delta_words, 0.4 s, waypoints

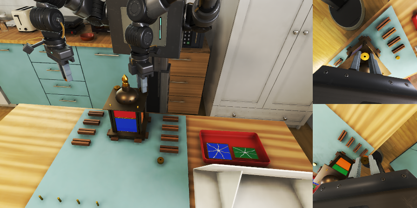R -344 367 621, 0 100 0, -76 0 65, 23. L -55 419 626, 1 100 0, 52 0 -85, 24. Base. Camera 610, 0 63 78, 100 -1 0

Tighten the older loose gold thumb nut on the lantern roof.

R right 0 close 23 L up 1 cw 17 close 9 B500500500
